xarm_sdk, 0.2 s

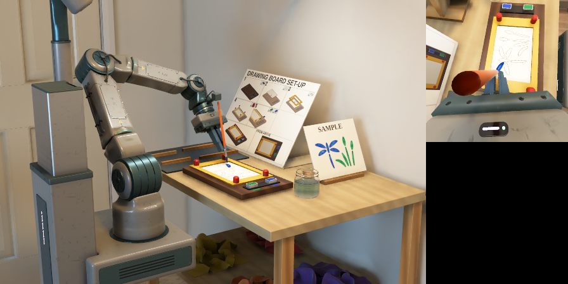R 437 163 76, 15 -57 -81, -97 -25 0, 6. Base. Camera -645 -1563 631, 50 83 -25, 85 -52 -1
arm.set_servo_cartesian([436.9, 163.5, 75.5, -179.7, -35.8, -75.8])
arm.set_gripper_position(48)
base.move(0.0, 0.0, 0.0)

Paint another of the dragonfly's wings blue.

arm.set_servo_cartesian([432.5, 148.8, 76.4, -179.7, -35.8, -75.8])
arm.set_gripper_position(0)
